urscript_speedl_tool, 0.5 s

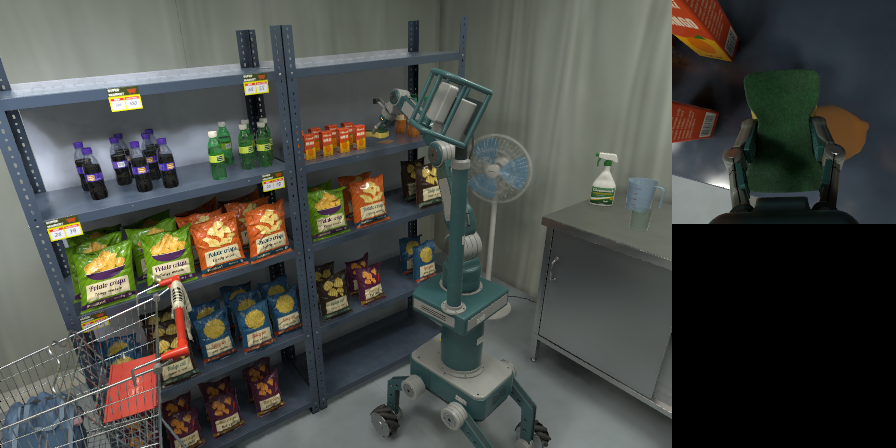R 165 413 2027, -47 77 44, 70 0 72, 42. Base. Camera 1782, -2 39 92, 100 6 0

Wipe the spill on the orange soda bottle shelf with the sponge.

speedl(in_tool([0.002, 0.002, 0.004, 0.00, -0.01, 0.00]), a=5)
rq_move(108)
set_base([0.000, 0.000, 0.000])
